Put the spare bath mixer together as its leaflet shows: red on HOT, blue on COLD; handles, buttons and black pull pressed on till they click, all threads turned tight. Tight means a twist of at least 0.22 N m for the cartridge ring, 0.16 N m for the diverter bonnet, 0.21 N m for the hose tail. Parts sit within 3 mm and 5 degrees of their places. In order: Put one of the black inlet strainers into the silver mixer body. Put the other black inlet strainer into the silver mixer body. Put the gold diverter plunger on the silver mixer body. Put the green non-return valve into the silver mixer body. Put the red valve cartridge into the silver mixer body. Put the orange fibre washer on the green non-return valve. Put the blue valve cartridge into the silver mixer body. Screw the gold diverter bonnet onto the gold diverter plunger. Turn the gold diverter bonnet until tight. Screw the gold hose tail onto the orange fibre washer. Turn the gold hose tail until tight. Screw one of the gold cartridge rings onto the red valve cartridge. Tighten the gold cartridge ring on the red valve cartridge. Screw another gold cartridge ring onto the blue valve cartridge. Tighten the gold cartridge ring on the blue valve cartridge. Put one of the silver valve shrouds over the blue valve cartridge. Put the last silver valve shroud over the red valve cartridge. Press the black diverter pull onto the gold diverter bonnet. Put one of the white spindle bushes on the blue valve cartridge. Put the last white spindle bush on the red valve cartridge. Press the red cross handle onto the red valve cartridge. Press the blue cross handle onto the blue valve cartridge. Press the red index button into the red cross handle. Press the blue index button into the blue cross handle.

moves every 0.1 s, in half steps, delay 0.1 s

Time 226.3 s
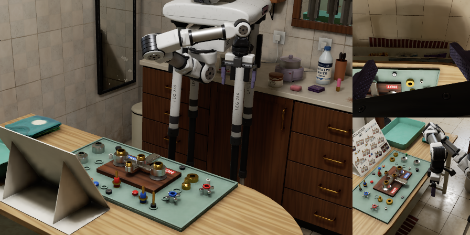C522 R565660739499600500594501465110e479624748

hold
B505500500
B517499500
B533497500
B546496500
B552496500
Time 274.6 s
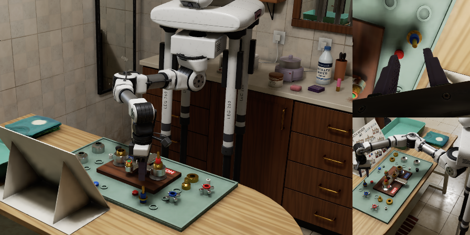C522 R476712633499600502492502400037e453657720

R500506494498500500500
R500500500
hold
R500504500
R498524500
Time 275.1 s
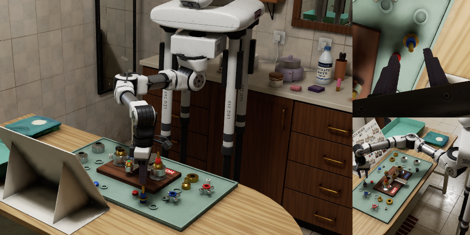C522 R476713632499600501492501400037e454657719

R498548502
R500562500
R500562500
R500548500
R500530500
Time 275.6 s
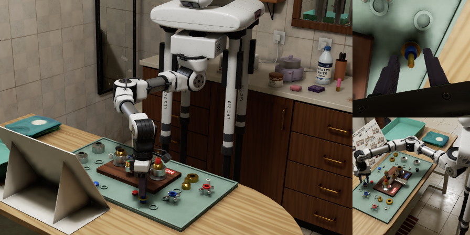C522 R476727632499600501492501400037e453664720

R500514500
hold
hold
R500500500500500500472
hold
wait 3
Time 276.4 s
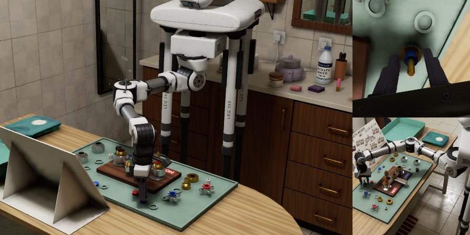C522 R476729632499600501492501400037e453665719

hold
hold
hold
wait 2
R498476506
R493452518
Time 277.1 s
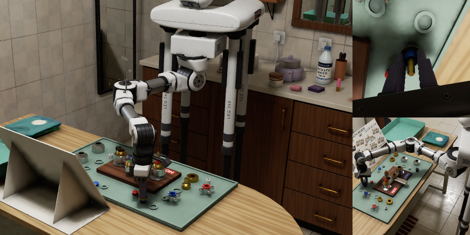C522 R476729633499600502492501400019e453665719

R483438545
R473438570e454476559
R468440584
R466444590
R466444592
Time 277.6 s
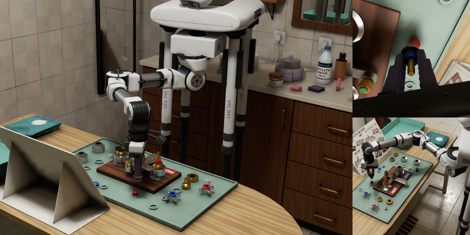C522 R469711650499600500492500400019e441657737

R466446594
R463462598
R461476602
R459488603
R459494605
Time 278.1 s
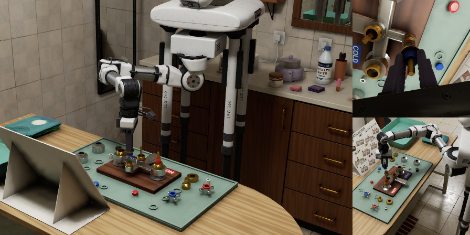C522 R460702674499600500492500400019e433652757

R461500604
R464508594
R473522566
R486530535
R495524514
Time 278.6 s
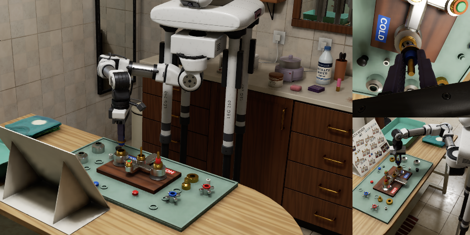C522 R451705696500600500492500400019e430655784

hold
hold
hold
R500502500
R500506500
R500508500
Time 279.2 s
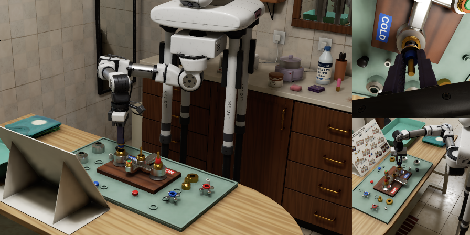C522 R451707697500600501492501400019e430656785

R500510500
R500510500
R500510500
R500510500
R500510500
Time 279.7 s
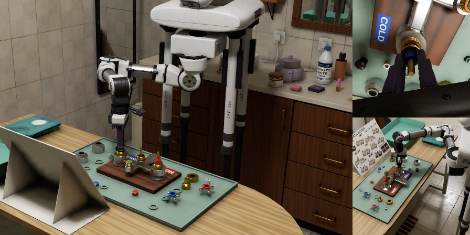C522 R451709697500600501492501400019e430658785

R500508500
R500508500
R500510500
R500510500
R500510500
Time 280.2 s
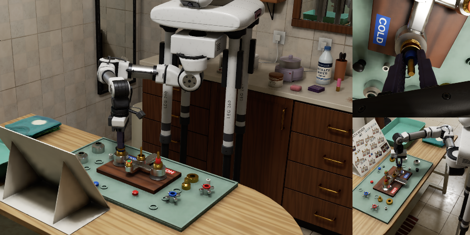C522 R451712697500600501492501400019e430659785

R500510500
R500508500
hold
hold
R500500500500500500514
